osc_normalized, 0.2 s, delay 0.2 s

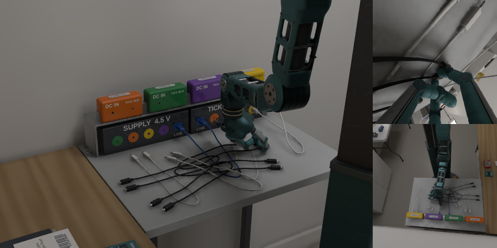R 293 -217 830, -34 -55 -76, -40 -65 64, 25, tips 0 29 106, 14 8 152, -14 8 152. Base. Camera -411 1004 1563, 57 -70 -43, -77 -63 0

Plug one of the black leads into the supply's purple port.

[0.000, 0.000, 0.000, 0.000, 0.000, 0.000, 0.92, 0.000, 0.000, 0.000, -0.025, -0.016, -0.021, 0.025, -0.016, -0.022, 0.000, 0.000, 0.000]
